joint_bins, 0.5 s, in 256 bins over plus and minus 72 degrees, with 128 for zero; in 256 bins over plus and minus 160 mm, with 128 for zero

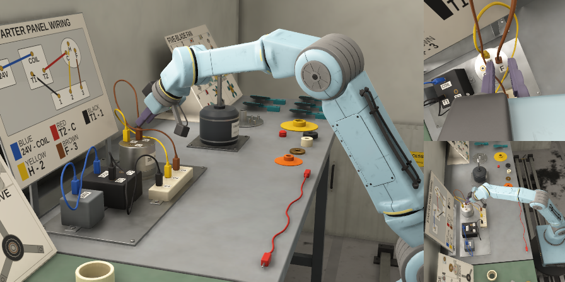R joints -6 26 -29 80 15 40 -28, 699 -150 136, 68 -16 -72, -23 -97 0, 22. Torso joints 265. Base. Camera 160 1040 481, 28 -91 -29, -95 -30 0

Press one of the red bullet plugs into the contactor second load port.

128 125 124 107 114 155 128 77 128 128 128 128
